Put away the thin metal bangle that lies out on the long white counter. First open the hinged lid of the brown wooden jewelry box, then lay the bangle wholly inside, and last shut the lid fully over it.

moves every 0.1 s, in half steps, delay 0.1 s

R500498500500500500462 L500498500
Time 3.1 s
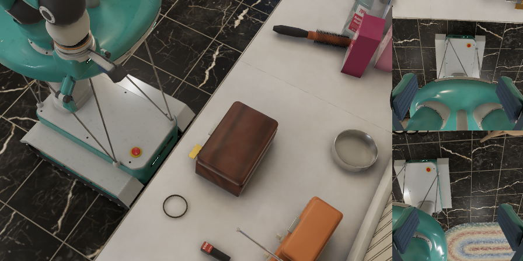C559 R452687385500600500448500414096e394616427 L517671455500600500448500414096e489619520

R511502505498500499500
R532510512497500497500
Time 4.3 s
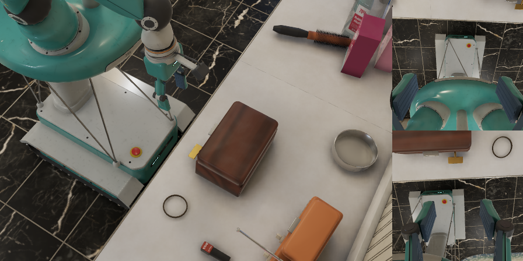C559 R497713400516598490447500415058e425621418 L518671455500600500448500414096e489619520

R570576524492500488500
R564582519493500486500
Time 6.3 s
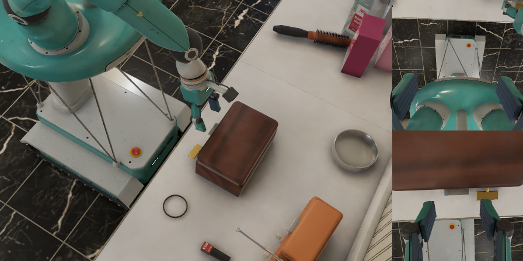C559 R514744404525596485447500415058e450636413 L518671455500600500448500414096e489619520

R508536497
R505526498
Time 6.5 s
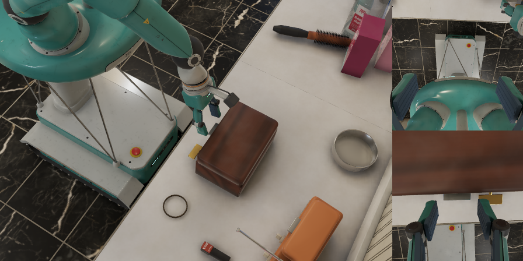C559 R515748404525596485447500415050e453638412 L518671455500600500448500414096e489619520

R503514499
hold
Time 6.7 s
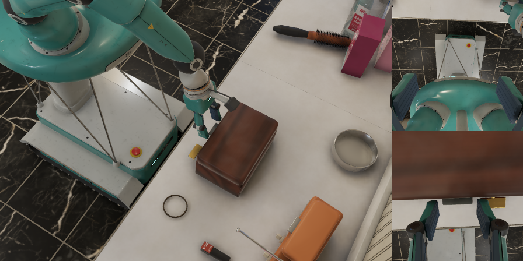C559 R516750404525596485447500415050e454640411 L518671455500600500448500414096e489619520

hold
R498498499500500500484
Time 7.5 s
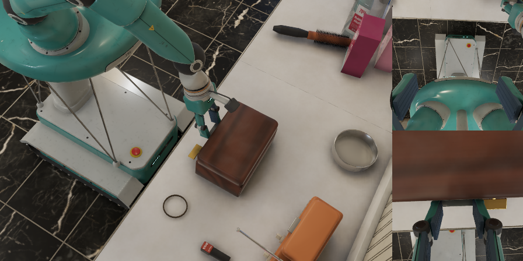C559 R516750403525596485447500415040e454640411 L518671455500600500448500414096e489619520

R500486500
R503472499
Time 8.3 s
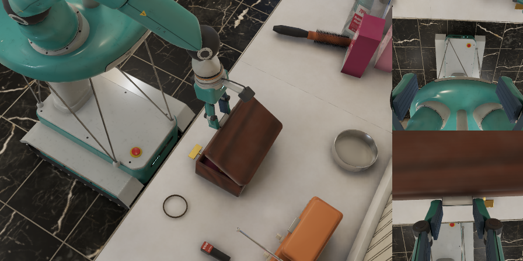C559 R523730399521597488447500415040e450635414 L518671455500600500448500414096e489619520

R556444465501500503500
R560452462501500503500
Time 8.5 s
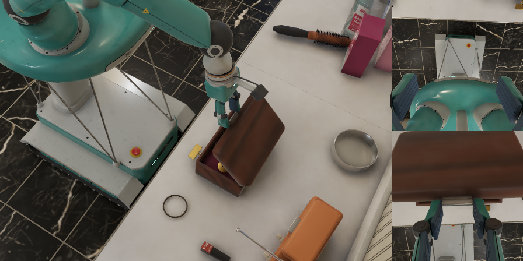C559 R529724395519597488447500415040e453637414 L518671455500600500448500414096e489619520

R563464460501500503500
R560474461501502503500
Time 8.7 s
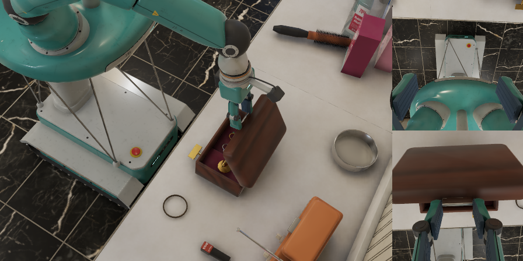C559 R536720391518598489447500415040e458641414 L518671455500600500448500414096e489619520

R554484466
R545490471500500500500
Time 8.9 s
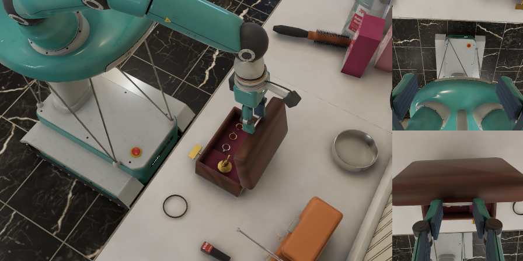C559 R542718387517598489447500415040e464648414 L518671455500600500448500414096e489619520

R531494478502500501500
R522496485502500501518
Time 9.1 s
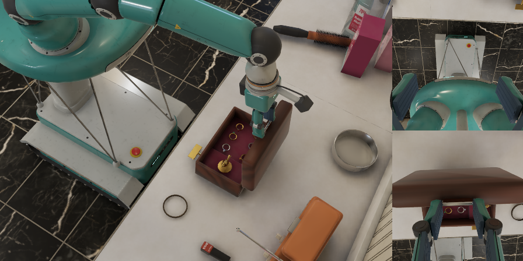C559 R545718385516598490447500415040e468653414 L518671455500600500448500414096e489619520

R510498491
R503498497
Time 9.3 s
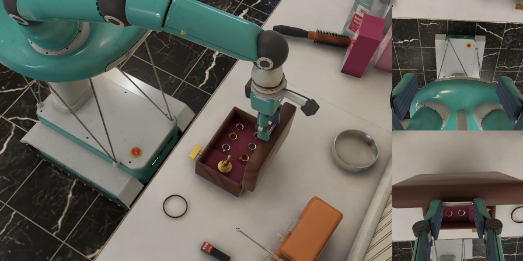C559 R547718384516598491447500415046e470656414 L518671455500600500448500414096e489619520

hold
hold
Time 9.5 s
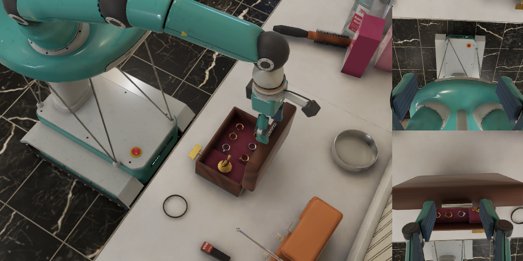C559 R547718384516598490447500415058e470656414 L518671455500600500448500414096e489619520

hold
hold
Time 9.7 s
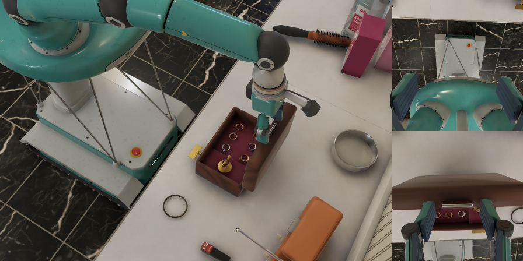C559 R547718384516598490447500415058e470656414 L518671455500600500448500414096e489619520

hold
hold
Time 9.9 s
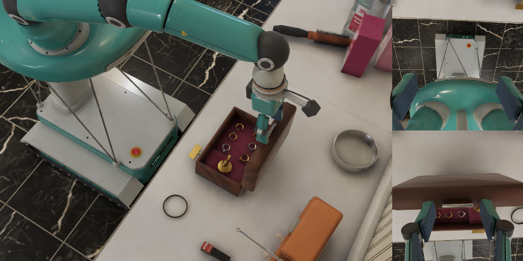C559 R547718384516598490447500415058e470656414 L518671455500600500448500414096e489619520

R493480497500500500522
R484464491
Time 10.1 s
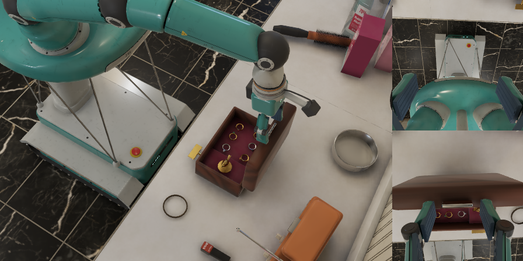C559 R547717384516598490447500415058e470656414 L518671455500600500448500414096e489619520

R461462479
R436474466503500503500
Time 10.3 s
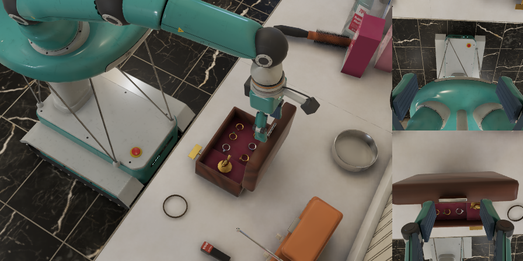C559 R543713382516598490447500415058e467652413 L518671455500600500448500414096e489619520

R419494456504500506500
R412514451503500508500
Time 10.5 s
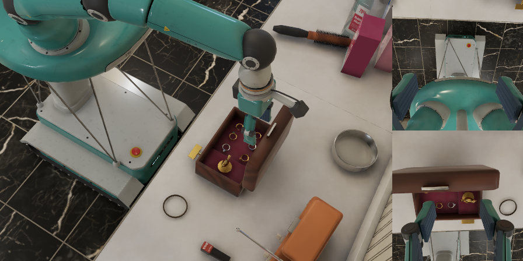C559 R534712377514599492447500415060e460647410 L518671455500600500448500414096e489619520

R412532451503502508500
R415544455506500507500
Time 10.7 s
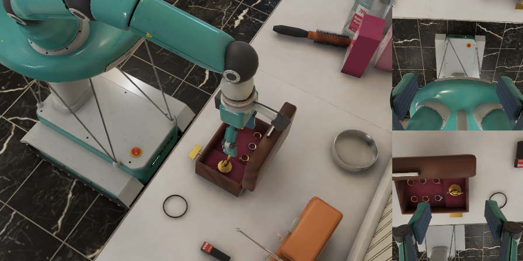C559 R525715372511599493447500415079e454644406 L518671455500600500448500414096e489619520

R419554456506500507500
R424560459505500509500
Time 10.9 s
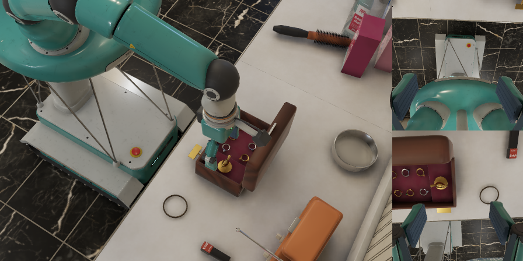C559 R516722367509599495447501415080e450644402 L518671455500600500448500414096e489619520

R429566463503500508500
R434574465503500508500
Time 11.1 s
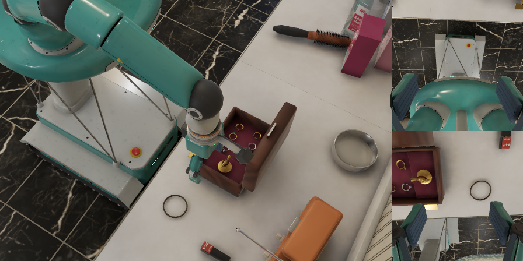C559 R508729363506600497447500415080e447645399 L518671455500600500448500414096e489619520

R440580468505500509500
R448584474505500509500
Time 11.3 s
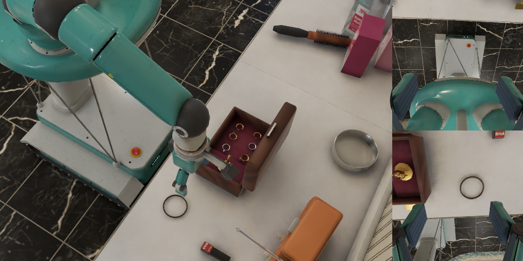C559 R501738359503600499447500415080e445649395 L518671455500600500448500414096e489619520

R463578480
R475564487
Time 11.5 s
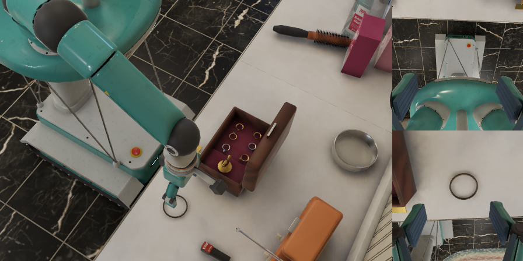C559 R497747357501600500447500415080e445653392 L518671455500600500448500414096e489619520

R487544494
R494528499
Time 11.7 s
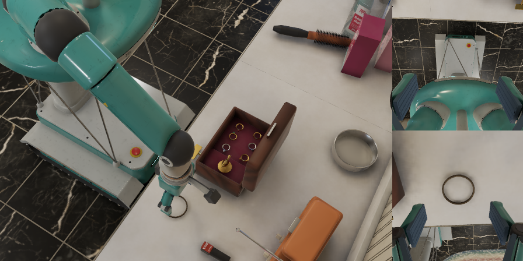C559 R495753356501600500447500415080e445655390 L518671455500600500448500414096e489619520

R498512499
R500502500
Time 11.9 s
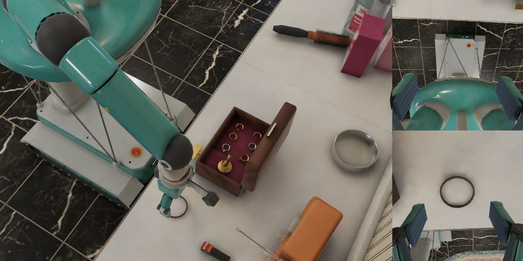C559 R495755356501600500447500415080e446656390 L518671455500600500448500414096e489619520

hold
hold
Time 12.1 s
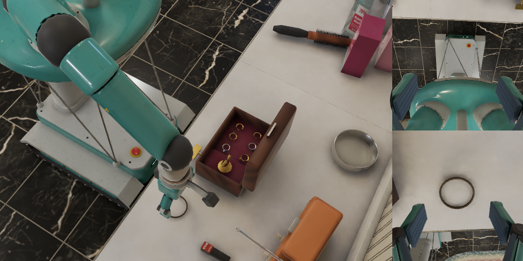C559 R495755356501600500447500415080e446656390 L518671455500600500448500414096e489619520

R497520503502500501500
R496542505501500503494
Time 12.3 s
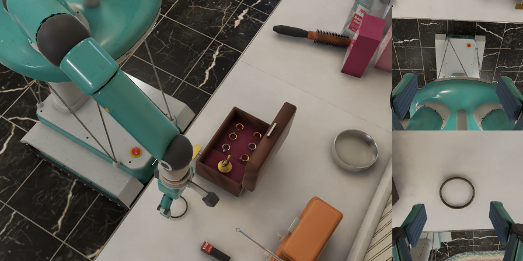C559 R495757356500600500447500415080e446657389 L518671455500600500448500414096e489619520

R496552505
R497546503
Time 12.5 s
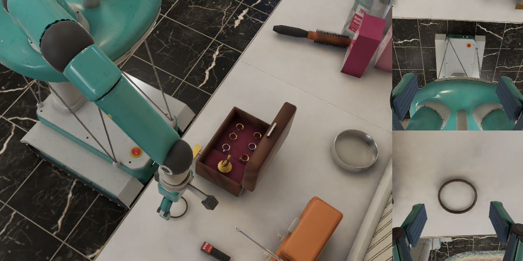C559 R495763356499600500447500415075e448661388 L518671455500600500448500414096e489619520

R497532503
R497518501
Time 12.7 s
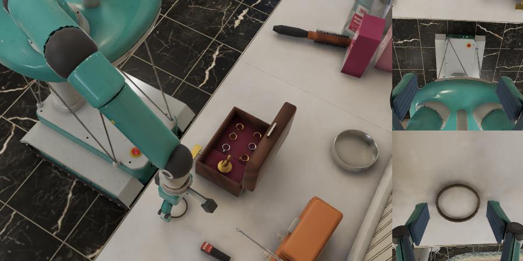C559 R495767357499600500447500415074e448663388 L518671455500600500448500414096e489619520

hold
R500500500
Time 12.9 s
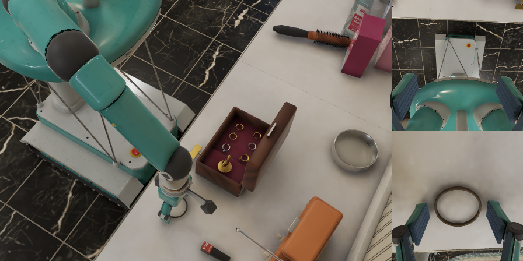C559 R495768357499600500447500415074e448664387 L518671455500600500448500414096e489619520

R500498500500500500481
hold
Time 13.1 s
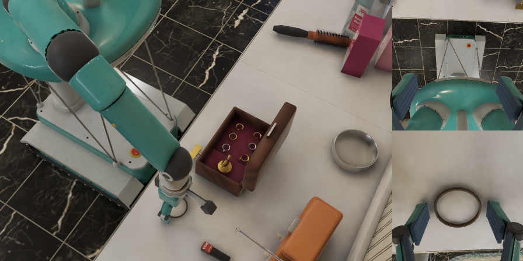C559 R495768356499600500447500415074e449664387 L518671455500600500448500414096e489619520

hold
hold
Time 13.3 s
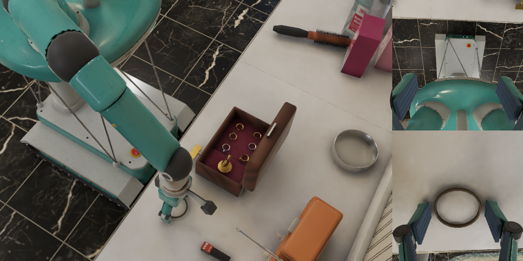C559 R495768356499600500447500415061e449664387 L518671455500600500448500414096e489619520

hold
hold
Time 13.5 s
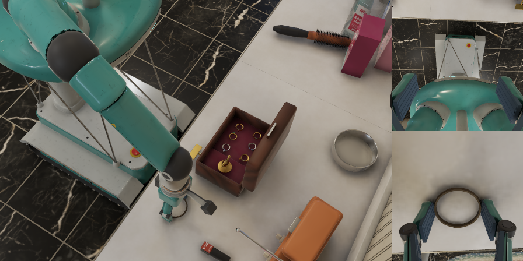C559 R495768356499600500447500415061e449664387 L518671455500600500448500414096e489619520

R499494502
R499482502
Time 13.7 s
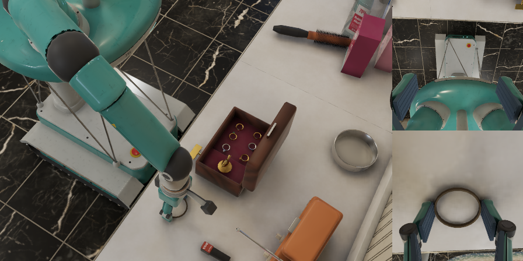C559 R495768357499600500447500415061e448664387 L518671455500600500448500414096e489619520

R501466503
R506448507
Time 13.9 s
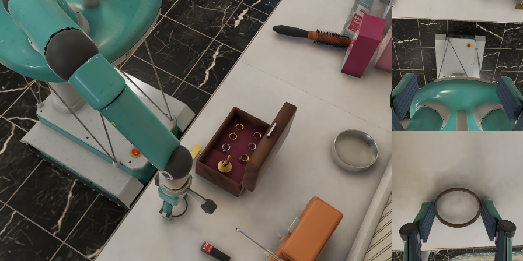C559 R495765357499600500447500415061e448662388 L518671455500600500448500414096e489619520

R514434513
R528426527
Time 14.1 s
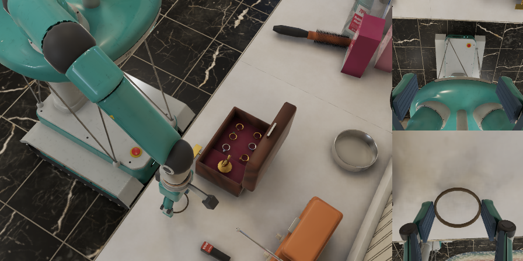C559 R496758358500600500447500415061e447658390 L518671455500600500448500414096e489619520

R541428541
R553442553
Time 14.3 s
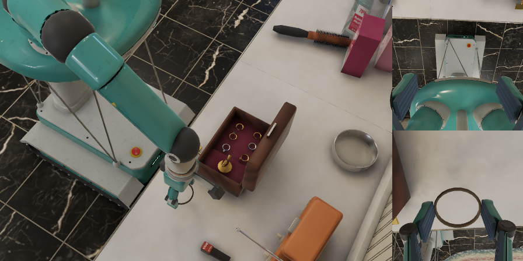C559 R501750362499600500447500415061e449654393 L518671455500600500448500414096e489619520

R561456561
R565470567
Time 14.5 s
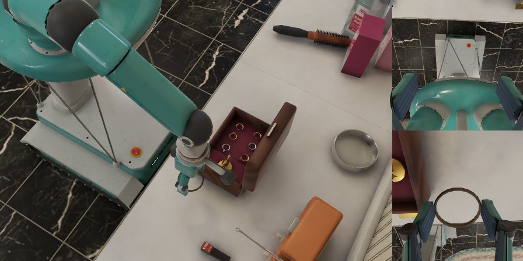C559 R507746369499600500447500415061e452652397 L518671455500600500448500414096e489619520

R567480568
R569488568
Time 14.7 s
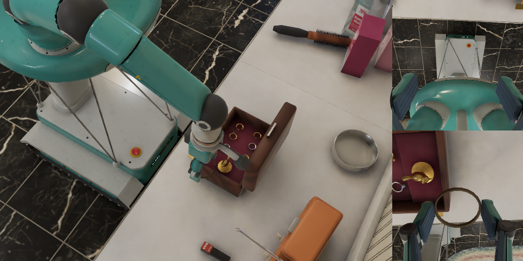C559 R515743376499600500447500415061e457652401 L518671455500600500448500414096e489619520

R569494568
R567500568
